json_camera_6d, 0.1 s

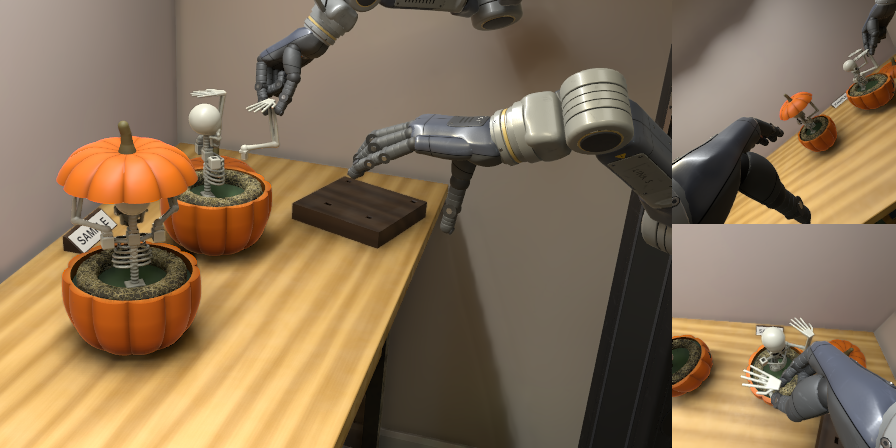R -102 -189 1509, -15 98 -11, -87 -8 49, 3, tips 16 34 125, 16 57 126, 7 45 63, -10 43 56, -22 42 51. L 81 -35 1065, -45 72 52, 81 58 -11, 96, tips 15 12 123, 21 -106 124, 4 -106 125, -13 -107 122, -28 -104 102. Base. Camera 737, 6 -90 -43
{"right": {"position": [-0.102, -0.189, 1.509], "rotation": [-0.474, -0.174, -0.863, -0.867, -0.075, 0.492], "gripper": 0.003, "thumb": [0.016, 0.034, 0.125], "index": [0.016, 0.057, 0.126], "middle": [0.007, 0.045, 0.063], "ring": [-0.010, 0.043, 0.056], "little": [-0.022, 0.042, 0.051]}, "left": {"position": [0.081, -0.035, 1.065], "rotation": [0.381, -0.373, 0.846, 0.805, 0.584, -0.106], "gripper": 0.096, "thumb": [0.015, 0.012, 0.123], "index": [0.021, -0.106, 0.124], "middle": [0.004, -0.106, 0.125], "ring": [-0.013, -0.107, 0.122], "little": [-0.028, -0.104, 0.102]}, "base": [0.000, 0.000, 0.000]}

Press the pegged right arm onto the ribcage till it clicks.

{"right": {"position": [-0.113, -0.192, 1.499], "rotation": [-0.587, -0.214, -0.781, -0.776, -0.128, 0.618], "gripper": 0.000, "thumb": [0.017, 0.043, 0.122], "index": [0.017, 0.048, 0.123], "middle": [0.007, 0.045, 0.063], "ring": [-0.010, 0.042, 0.056], "little": [-0.022, 0.042, 0.051]}, "left": {"position": [0.080, -0.034, 1.064], "rotation": [0.382, -0.374, 0.845, 0.805, 0.583, -0.105], "gripper": 0.096, "thumb": [0.015, 0.012, 0.123], "index": [0.021, -0.106, 0.124], "middle": [0.004, -0.106, 0.125], "ring": [-0.013, -0.107, 0.122], "little": [-0.028, -0.104, 0.102]}, "base": [0.000, 0.000, 0.000]}
